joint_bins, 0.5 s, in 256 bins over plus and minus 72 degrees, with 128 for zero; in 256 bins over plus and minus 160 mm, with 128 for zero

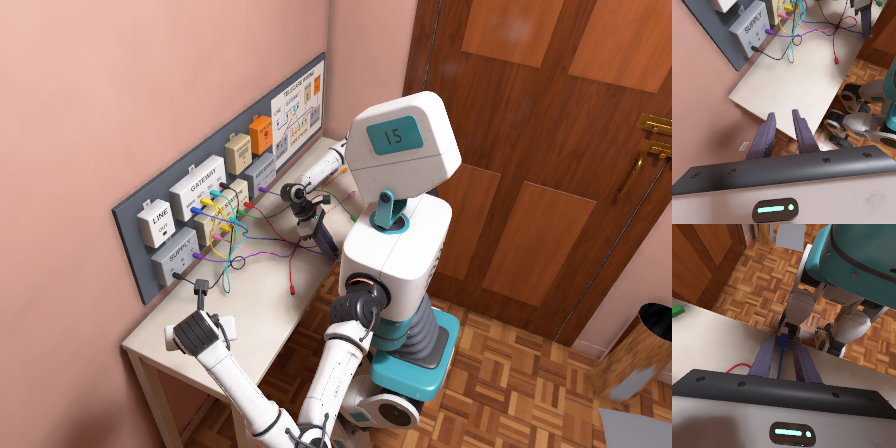R joints 96 33 -103 109 -60 94 -119, 277 -143 22, -52 -12 -85, -23 97 0, 31. L joints 137 103 -93 109 -61 104 -30, 330 419 234, 38 -45 -81, -77 -64 0, 31. Torso joints 248. Base. Camera -147 877 1117, 29 -70 -66, -90 -43 6

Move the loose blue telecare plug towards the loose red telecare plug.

128 128 128 128 128 128 128 0 128 128 128 128 128 128 128 61 128 128 128 128
